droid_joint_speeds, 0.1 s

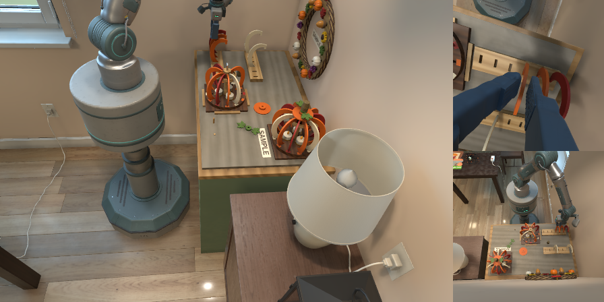R joints -42 32 107 3 43 39, 413 350 999, -5 0 -100, -1 100 0, 13. Torso joints 254. Base. Camera 321 -987 1755, 10 63 -77, 99 -8 6

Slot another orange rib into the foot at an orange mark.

[0.01, 0.09, 0.02, 0.01, -0.11, -0.02, 0.86, 0.000, 0.000, 0.000, 0.00]
